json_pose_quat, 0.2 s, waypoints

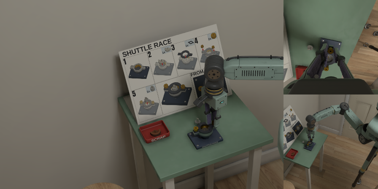R 675 252 78, 0 0 -100, -87 -49 0, 18. Base. Camera -592 478 1304, 77 2 -64, -5 -99 -9
{"arm": {"position": [0.675, 0.252, 0.078], "rotation": [0.001, -0.862, 0.507, -0.002], "gripper": 0.018}, "base": [0.000, 0.000, 0.000]}

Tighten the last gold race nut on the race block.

{"arm": {"rotation": [0.001, -0.861, 0.508, -0.002], "gripper": 0.026}}
